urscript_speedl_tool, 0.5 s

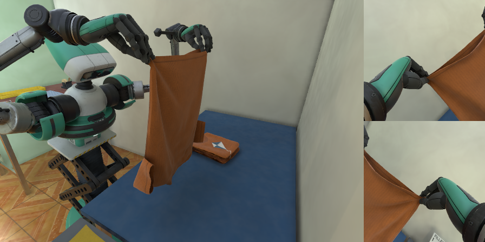R -81 43 453, 70 71 -6, 71 -70 -6, 0, tips 16 42 125, 22 55 127, 3 45 125, -12 47 122, -27 49 109. L 78 43 730, 41 71 -57, -41 70 58, 0, tips 15 -43 124, 22 -50 125, 5 -50 126, -12 -47 122, -28 -49 109. Base. Camera 585, 0 41 91, 100 -1 0

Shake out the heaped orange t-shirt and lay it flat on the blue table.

speedl(in_tool([-0.005, 0.008, 0.007, -0.02, 0.00, 0.00]), a=5) # right
rq_move(255) # right
set_thumb([0.000, 0.000, 0.000]) # right
set_index([0.000, 0.000, 0.000]) # right
set_middle([0.000, 0.000, 0.000]) # right
set_ring([0.000, 0.000, 0.000]) # right
set_little([0.000, 0.000, 0.000]) # right
speedl(in_tool([-0.004, -0.006, 0.006, 0.00, 0.00, 0.00]), a=5) # left
rq_move(255) # left
set_thumb([0.000, 0.000, 0.000]) # left
set_index([0.000, 0.000, 0.000]) # left
set_middle([0.000, 0.000, 0.000]) # left
set_ring([0.000, 0.000, 0.000]) # left
set_little([0.000, 0.000, 0.000]) # left
set_base([0.000, 0.000, 0.000])
